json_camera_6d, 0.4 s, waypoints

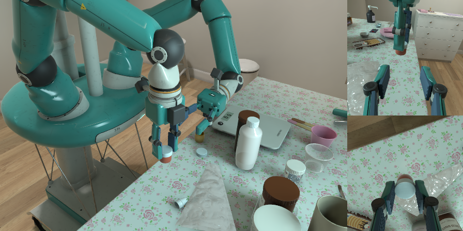R -19 73 661, -2 85 53, 78 -33 54, 32. L 43 22 753, -58 54 -61, -82 -36 45, 48. Camera 543, 2 -85 -53
{"right": {"position": [-0.019, 0.073, 0.661], "rotation": [-0.629, -0.423, 0.652, 0.777, -0.326, 0.539], "gripper": 0.032}, "left": {"position": [0.043, 0.022, 0.753], "rotation": [-0.018, -0.760, -0.649, -0.815, -0.365, 0.450], "gripper": 0.048}}

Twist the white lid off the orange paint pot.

{"right": {"position": [-0.013, 0.047, 0.667], "rotation": [-0.629, -0.424, 0.651, 0.777, -0.326, 0.539], "gripper": 0.000}, "left": {"position": [0.025, 0.042, 0.739], "rotation": [0.014, -0.843, -0.538, -0.808, -0.326, 0.490], "gripper": 0.069}}
